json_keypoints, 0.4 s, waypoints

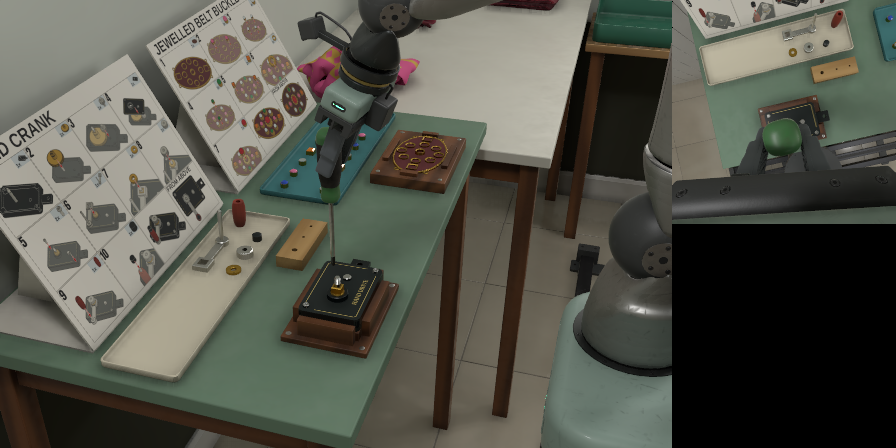R 444 87 255, 34 -5 -94, -14 -99 0, 33. Camera 129 976 729, 28 -81 -52, -95 -32 -1
{"arm": {"points": [402.6, 92.6, 367.9, 447.4, 112.8, 255.3, 439.9, 60.7, 255.2]}}

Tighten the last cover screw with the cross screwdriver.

{"arm": {"points": [389.4, 26.5, 357.7, 413.8, 66.9, 245.3, 436.0, 30.4, 245.2]}}
